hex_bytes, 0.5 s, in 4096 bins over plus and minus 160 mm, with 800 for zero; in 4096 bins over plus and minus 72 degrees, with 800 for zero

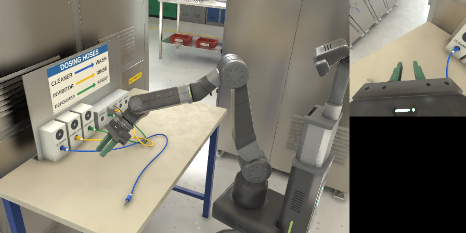R -256 737 1067, -64 67 -39, -53 -1 85, 30. Base. Camera 1693, 2 48 88, 100 -3 0

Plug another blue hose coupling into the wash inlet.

5F62B9773AC38555AABB0800800800
